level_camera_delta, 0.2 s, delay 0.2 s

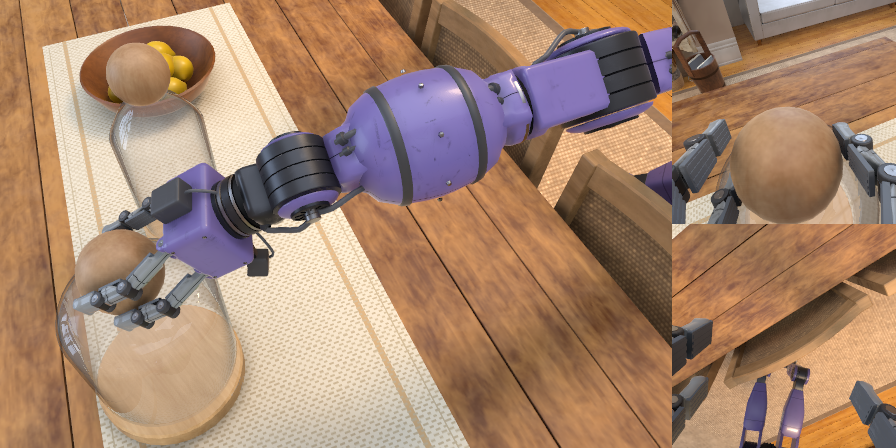R 188 436 1019, 0 100 0, 40 0 92, 128. L -265 549 396, -87 49 -8, -14 -8 99, 93. Camera 813, -3 77 64, 100 3 0

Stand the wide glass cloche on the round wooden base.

R501500500 L501513499500500500477
